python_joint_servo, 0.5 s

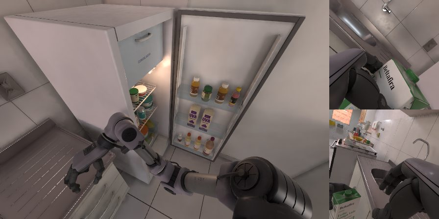R joints 29 5 124 67 -103 -7, 481 -87 1047, -5 50 -87, 50 76 41, 36, tips 15 21 125, 23 73 125, 5 72 125, -11 40 66, -27 38 59. L joints -20 -6 120 60 -33 22, 450 98 857, 44 -89 -10, -90 -44 -2, 83, tips 15 5 125, 25 -93 126, 5 -94 126, -15 -95 122, -37 -89 109. Torso joints 479. Base. Camera 194 -75 1516, 30 -65 -70, -91 -41 0
right.servo_j([0.498, 0.091, 2.163, 1.173, -1.801, -0.131])
right.gripper.move(0.036)
right.move_thumb(0.015, 0.021, 0.125)
right.move_index(0.023, 0.073, 0.125)
right.move_middle(0.005, 0.072, 0.125)
right.move_ring(-0.011, 0.040, 0.066)
right.move_little(-0.027, 0.038, 0.059)
left.servo_j([-0.345, -0.107, 2.102, 1.039, -0.578, 0.384])
left.gripper.move(0.083)
left.move_thumb(0.015, 0.005, 0.125)
left.move_index(0.025, -0.093, 0.126)
left.move_middle(0.005, -0.094, 0.126)
left.move_ring(-0.015, -0.095, 0.122)
left.move_little(-0.037, -0.089, 0.109)
torso.move(0.479)
base.move(0.000, 0.000, 0.000)

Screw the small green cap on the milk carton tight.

right.servo_j([0.497, 0.094, 2.164, 1.175, -1.800, -0.130])
right.move_index(0.022, 0.073, 0.125)
right.move_middle(0.005, 0.073, 0.125)
left.servo_j([-0.346, -0.109, 2.103, 1.041, -0.579, 0.382])
left.gripper.move(0.068)
left.move_thumb(0.017, -0.024, 0.127)
left.move_index(0.028, -0.076, 0.126)
left.move_middle(0.004, -0.085, 0.126)
left.move_ring(-0.020, -0.091, 0.122)
left.move_little(-0.039, -0.088, 0.110)
base.move(-0.005, -0.013, -0.078)
